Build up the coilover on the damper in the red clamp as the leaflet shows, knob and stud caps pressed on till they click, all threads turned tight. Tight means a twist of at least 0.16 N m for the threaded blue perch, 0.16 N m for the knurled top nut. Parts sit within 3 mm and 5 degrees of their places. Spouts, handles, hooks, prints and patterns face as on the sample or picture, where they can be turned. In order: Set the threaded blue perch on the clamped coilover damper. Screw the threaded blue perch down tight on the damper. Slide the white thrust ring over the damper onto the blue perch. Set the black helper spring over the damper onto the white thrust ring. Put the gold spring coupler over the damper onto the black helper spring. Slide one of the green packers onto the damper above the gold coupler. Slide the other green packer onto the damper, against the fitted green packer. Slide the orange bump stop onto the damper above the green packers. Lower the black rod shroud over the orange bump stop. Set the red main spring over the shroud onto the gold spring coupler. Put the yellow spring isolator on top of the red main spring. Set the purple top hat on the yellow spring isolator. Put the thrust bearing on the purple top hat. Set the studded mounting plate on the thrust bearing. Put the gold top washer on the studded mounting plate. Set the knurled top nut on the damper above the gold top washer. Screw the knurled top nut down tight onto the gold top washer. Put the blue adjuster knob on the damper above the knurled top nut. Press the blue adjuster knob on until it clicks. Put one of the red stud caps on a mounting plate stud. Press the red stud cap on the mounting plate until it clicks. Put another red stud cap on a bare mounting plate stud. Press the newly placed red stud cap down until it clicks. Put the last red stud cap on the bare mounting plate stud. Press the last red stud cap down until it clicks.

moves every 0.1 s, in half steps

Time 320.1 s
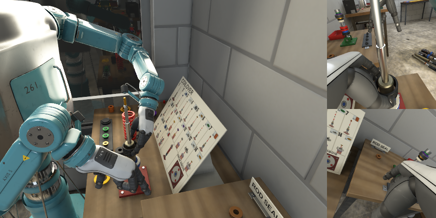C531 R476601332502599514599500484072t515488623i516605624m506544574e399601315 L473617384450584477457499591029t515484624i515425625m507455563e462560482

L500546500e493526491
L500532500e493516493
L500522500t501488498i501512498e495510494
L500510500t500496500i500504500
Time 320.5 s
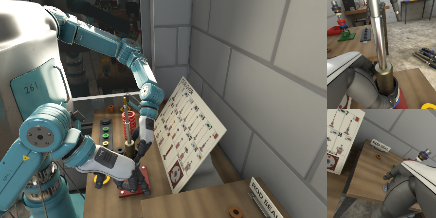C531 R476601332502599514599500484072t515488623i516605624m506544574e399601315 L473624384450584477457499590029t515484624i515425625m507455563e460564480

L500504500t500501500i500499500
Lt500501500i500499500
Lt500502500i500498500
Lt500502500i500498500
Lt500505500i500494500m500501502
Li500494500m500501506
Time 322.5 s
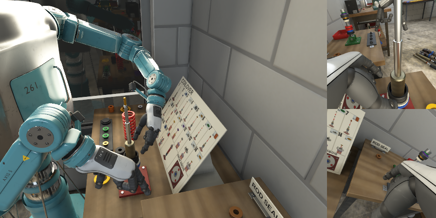C531 R476601332502599514599500484072t515488623i516605624m506544574e399601315 L480613389450584478459499591041t515491625i515415625m506456574e461559484

L496494591500518500500e478490555
L485510600500520500500e472494557
L481516601500522500500e470498554
L479514601500524502500e469498548
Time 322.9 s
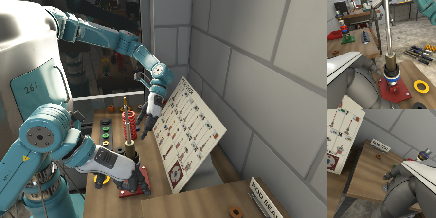C531 R476601332502599514599500485072t515488623i516605624m506544574e399602315 L477614410448584485472500596050t515497625i515410625m506456574e456558496

L477510601500526502500e472496541
L475508601500528504500e474494537
L475504599499530508500e477494531
L473500600499532510500e483492524
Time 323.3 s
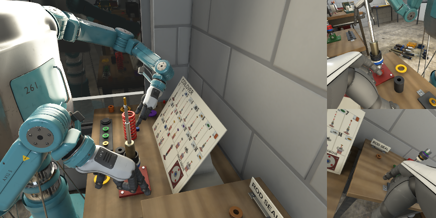C531 R476601332502599514599500484072t515488623i516605624m506544574e399602315 L472615431444583495491500600050t515497624i515410625m506456574e450557504

L473496598501532510500e486490520
L471494598501534512500e490490515
L471496598502536514500e493492511
L471502596503536512500e493494511
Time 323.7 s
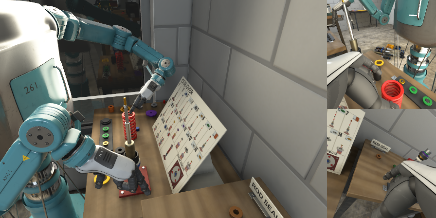C531 R476601332502599514599500484072t515488623i516605624m506544574e399601315 L466614453438578509516501599050t515497624i515410625m506456574e447555508

L473514596505534508500e491496511
L473524596502532504500e489496511
L474536593502532502500
L476544591500530498500
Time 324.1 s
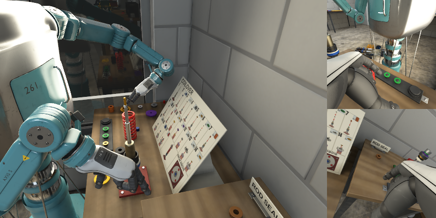C531 R476601332502599514599500484072t515488623i516605624m506544574e399601315 L461618471439576523535500594050t515497624i515410625m506456574e445554511

L480554587497528494500
L481562583497526492500
L483564578497524492500
L484562574495522492500
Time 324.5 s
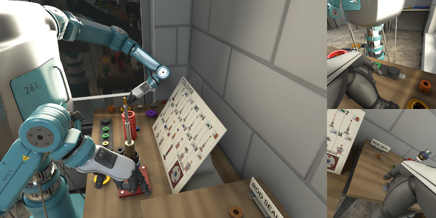C531 R476601332502599514599500484072t515488623i516605624m506544574e399601315 L456631492448579533555500584050t515497624i515410625m506456574e442557512

L487552564495518492500
L489538546497514494500
L493522527500508496500
L497510510500504498500
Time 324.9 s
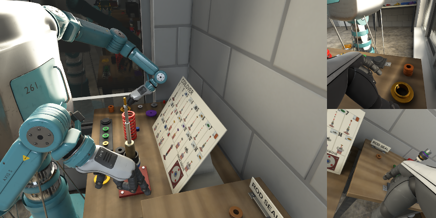C531 R476601332502599514599500484072t515488623i516605624m506544574e399601315 L454640502455582536563500578050t515497624i515410625m506456574e440560512

hold
L502500500
hold
L498502500
L487512506
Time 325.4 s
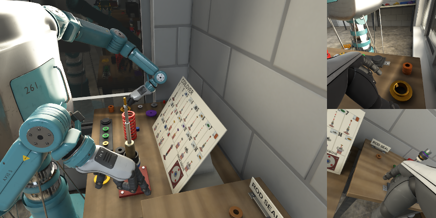C531 R476601332502599514599500484072t515488623i516605624m506544574e399601315 L454640503455582536563500577050t515497624i515410625m506456574e440560512

L473526513
L468534518
L468534518
L476532515
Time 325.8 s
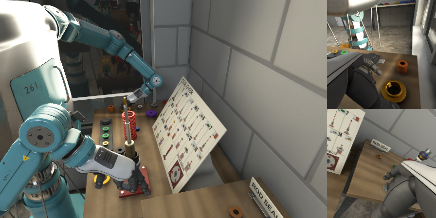C531 R476601332502599514599500484072t515488623i516605624m506544574e399601315 L448647506455582536563500577050t515497624i515410625m506456574e437562513

L483530512
L487528510
L489524509e503506494
L492514505
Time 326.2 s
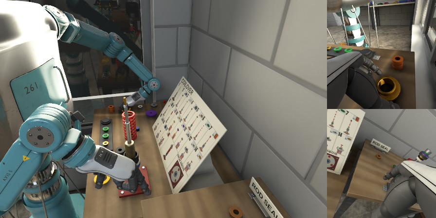C531 R476601332502599514599500484072t515488623i516605624m506544574e399602315 L445653508455582536563500577050t515497624i515410625m506456574e437565512

hold
hold
Lt499498500i500503500
Lt499495500i500505500
Li500505500
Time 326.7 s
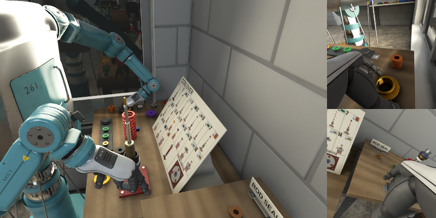C531 R476601332502599514599500484072t515488623i516605624m506544574e399602315 L445653508455582536563500577048t515497624i515412625m506456574e437565512

Li500505500
Lt499496500i500505500
L500502500t499496500i500505500
Lt500496500i500505500
Lt499496500i500505500
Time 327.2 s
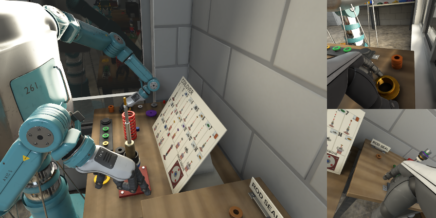C531 R476601332502599514599500484072t515488623i516605624m506544574e399602315 L445653508455582536563500577040t516492624i515419625m506456574e437565511

Lt499496500i500505500
Lt499496500i500505500
Lt499500500i500501500
Lt500494500i501506500m500500499
Lt500488499i501512498m500500497
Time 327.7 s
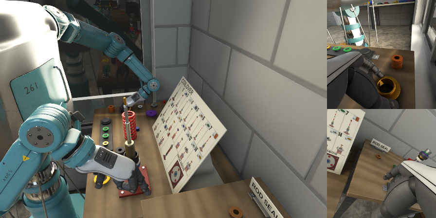C531 R476601332502599514599500484072t515488623i516605624m506544574e399602315 L445653508455582536563500577037t516491625i515422626m506456574e437565511

Lt500483498i501516497
Lm500500497
Lt500482498i501516497m500500497
Lm500500497
Lm500500497
hold
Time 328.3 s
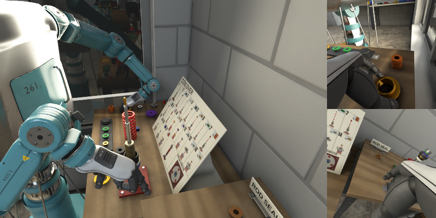C531 R476601332502599514599500484072t515488623i516605624m506544574e399602315 L445653508455582536563500577035t516490624i515423625m506456568e437565511

Lm500500497
L502490500
L502468498m500500497
L506446485500494500500
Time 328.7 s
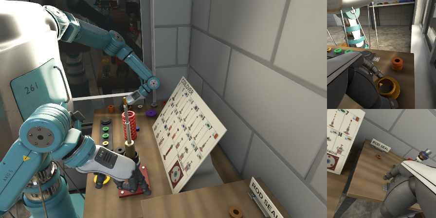C531 R476601332502599514599500484072t515488623i516605624m506544574e399602315 L445649508455582536563500578035t515490624i514423625m507456565e436563513

L514434464500484500500m500499498
L524430443500476500500
L529428432500470500500
L530426428500468500500
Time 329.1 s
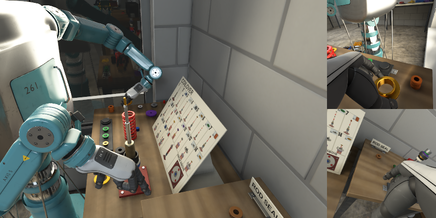C531 R476601332502599514599500484072t515488623i516605624m506544574e399602315 L449636497451582529551499586036t515490624i514423625m506455563e435556518

L530424426500468502500
L530424426498470502500
L530424428498470500500
L528426428500468500500e501472508
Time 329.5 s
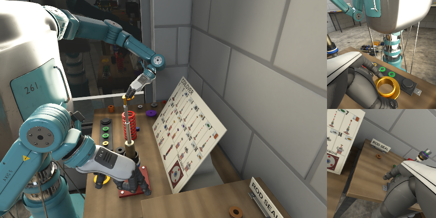C531 R476601332502599514599500484072t515488623i516605624m506544574e399602315 L456617479445582516528500596036t515490624i514423625m506455563e434551520

L530426426500468500500
L530424426498468500500
L528424428498468500500
L528426428500470502500
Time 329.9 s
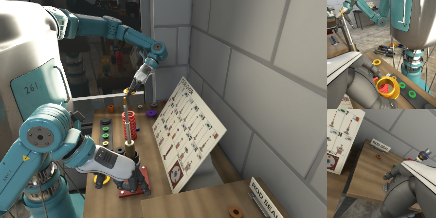C531 R476601332502599514599500484072t515488623i516605624m506544574e399602315 L462601463443582503505500600036t515490624i514423625m506455563e435546521

L528426424500474502500
L525428421498480500500
L521428417498488500500e530484483
L517430416
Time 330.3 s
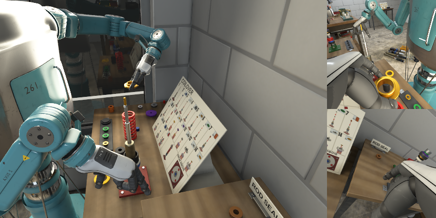C531 R476601333502599514599500484072t515488623i516605624m506544574e399602315 L467586446443582496493500600036t515490624i514423625m506455563e440543518

L514432412500502500500
L512436408500510500500
L508438407500518500500
L503438405498526500500e573482417
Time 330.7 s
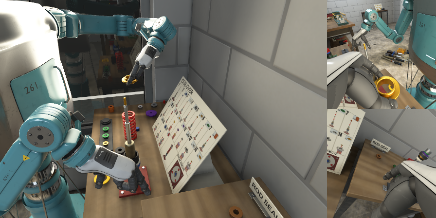C531 R476601332502599513599500484072t515488623i516605624m506544574e399601315 L469574429443582501500499600036t515490624i514423625m506455563e453541506

L501440403498532500500e572474405
L501442401500534500500
L501442401500534500500
L503452399500528500500
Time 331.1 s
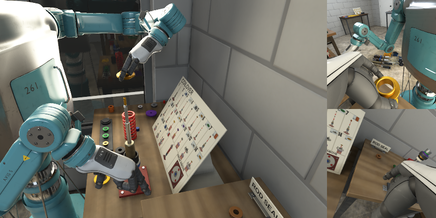C531 R476601332502599513599500484072t515488623i516605624m506544574e399602315 L469560407445582516527500596036t515490624i514423625m506455563e467536484

L506470395
L511494398498498500500e518488409
L516514410498484498500
L517528434500480498500
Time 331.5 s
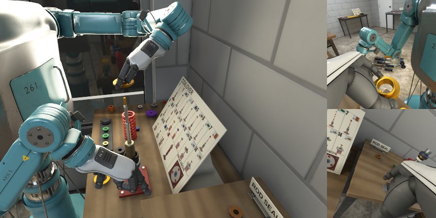C531 R476601332502599514599500484072t515488623i516605624m506544574e399601315 L471559388444582515526500596036t515490624i514423625m506455563e472533464

L510538465500486500500
L505532487
L502516498
hold
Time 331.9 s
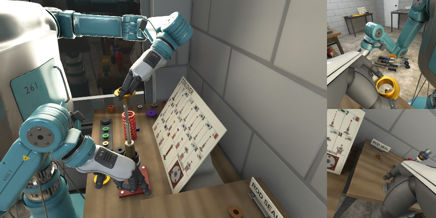C531 R476601332502599514599500484072t515488623i516605624m506544574e399601315 L472564383444582512520500598036t515490624i514423625m506455563e472536461

hold
hold
L498506500
L496514496
L498528496
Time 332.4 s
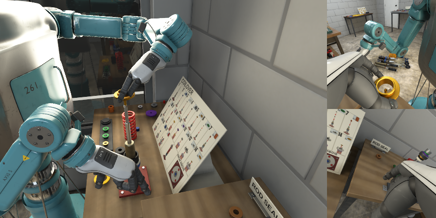C531 R476601332502599514599500484072t515488623i516605624m506544574e399601315 L472566383444582512520500598036t515490624i514423625m506455563e472537461

L498542498
L500558500e496524504
L500568502
L500574502
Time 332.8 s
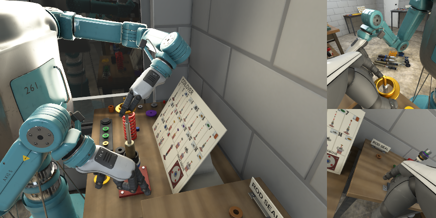C531 R476601332502599514599500484072t515488623i516605624m506544574e399602315 L472579383443582512520500598036t515490624i514423625m506455563e471542461

L500574500
L500574498
L500574500
L500574500e491530495
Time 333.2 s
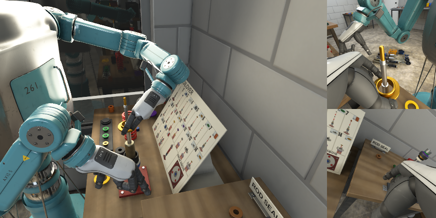C531 R476601332502599514599500484072t515488623i516605624m506544574e399602315 L472595383443582512520500598036t515490624i514423625m506455563e469551460

L500570500e491526493
L500558500
L500544500
L500530500
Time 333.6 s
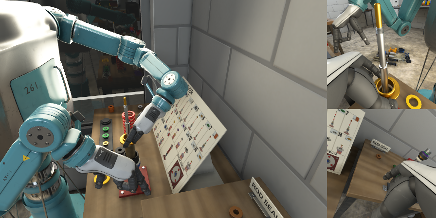C531 R476601332502599514599500484072t515488623i516605624m506544574e399602315 L472606383443582512520500598036t515490624i514423625m506455563e468556458

L500526500
L500538500500498498500
L500550500
L500550500
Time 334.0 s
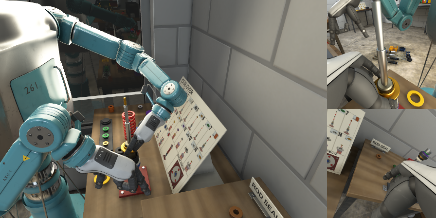C531 R476601332502599514599500484072t515488623i516605624m506544574e399602315 L472615383444582511520500598036t515490624i514423625m506455563e466560457

L500544500
L500532500
L500522500t500487499i502512498m500500499
Lt500496500i501504500m500500499
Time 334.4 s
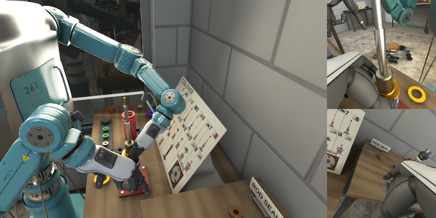C531 R476601332502599514599500484072t515488623i516605624m506544574e399602315 L472621383444582511520500598036t515490624i515423625m506455563e464564454

Lt500501500i500499500m500500501
L500500500t500501500m500500501
Lt500502500i499499500
Lt500502500i500498500
Lt500505500i500493500m500500501
Lt500506500i500490500m500501505
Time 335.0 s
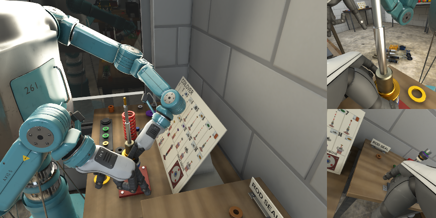C531 R476601332502599514599500484072t515488623i516605624m506544574e399602315 L472621383444582511520500598044t515495624i514417625m506455564e464564454

Lt500503500i500492500m500502507
Lm500501507
Lt500499500m500500505
Lm500500503
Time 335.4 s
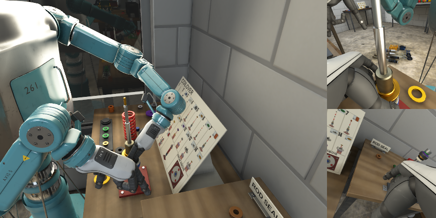C531 R476601332502599514599500484072t515488623i516605624m506544574e399602315 L472621383444582511520500598048t515496624i514411625m506457573e464564454

Lm500500502
Li501500500
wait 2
L514482498
L528460495
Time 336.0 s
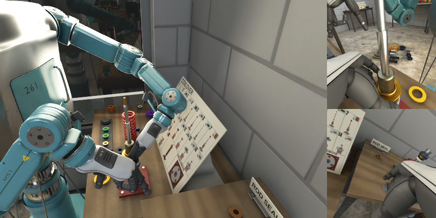C531 R476601332502599514599500484072t515488623i516605624m506544574e399602315 L474619382444582511520500598048t515496624i515411625m506457574e465563453

L539440492500502500500e515458474
L539428492500504500500t500497500i500504500
L523412491500510500500t500491500i500509500
L503402494500516500500t500488500i500512500
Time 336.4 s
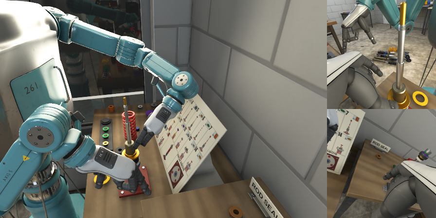C531 R476601332502599514599500484072t515488623i516605624m506544574e399602315 L480602381445582514525500597039t515491624i515417625m506457574e468554448

L488396497500522498500t500498500i500502500
L478394500500524498500t500494500i500506500m500500499e514446496
L474394501500526500500t500498500i500503500m500500501e511442491
L470394503500526500500t500497500e509446489
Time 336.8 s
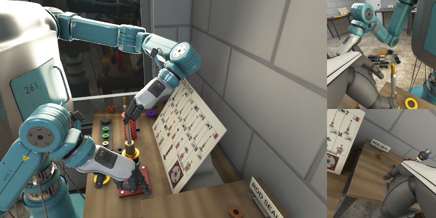C531 R476601332502599514599500484072t515488623i516605624m506544574e399601315 L476580381449583523541500591030t515485624i515423625m506457574e470543447

L461402512500528502500i500502500m500500501e506452499
L451414528500530502500t501493499i501508499m500500498
L437440547502528504500t501498500i499500500m499500500
L428466560505526508500t500499500i499498500
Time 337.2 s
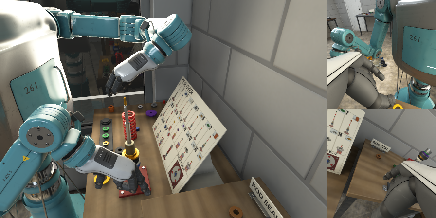C531 R476601332502599514599500484072t515488623i516605624m506544574e399602315 L466565387454583532557500582024t515481624i516428625m506457573e472535451

L425496571507522509500m500500501
L428520575507518509500i500498500e496524571
L430540574505516508500e493530567
L434552572505518508500e489536560
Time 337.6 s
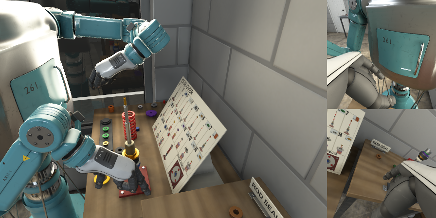C531 R476601332502599514599500485072t515488623i516605624m506544574e399602315 L449568405456578544570500571027t515482624i515424625m506457574e471539465

L441566567505520506500e485542550
L449576562502522504500e484544540
L458586555500524502500e485546528
L467592548500526500500
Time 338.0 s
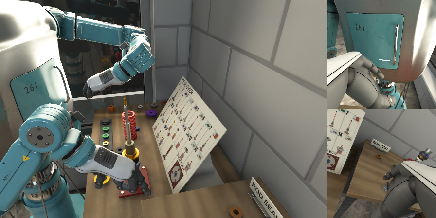C531 R476601332502599514599500484072t515488623i516605624m506544574e399601315 L440585418462577552581500559027t515482624i515424625m506457574e468548474

L476598539498528498500
L484602534496528496500
L487602530494528497500
L489604529492528497500e485540496
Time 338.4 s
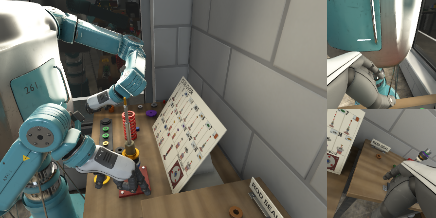C531 R476601332502599514599500484072t515488623i516605624m506544574e399601315 L437604424473579555590500543027t515482624i515424625m506457574e464559475

L489604529492530497500e485536494
L491602529494530497500
L491598527494528497500
L491592525494524497500
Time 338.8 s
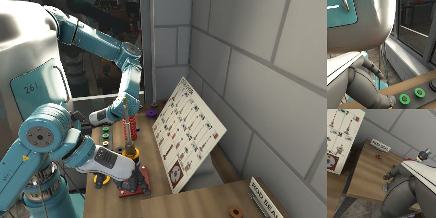C531 R476601332502599514599500484072t515488623i516605624m506544574e399601315 L435628431488582555598500521027t515482624i515424625m506457574e461567473

L492572521494520499500
L496550515496514498500
L497526506
L498508500498502498500
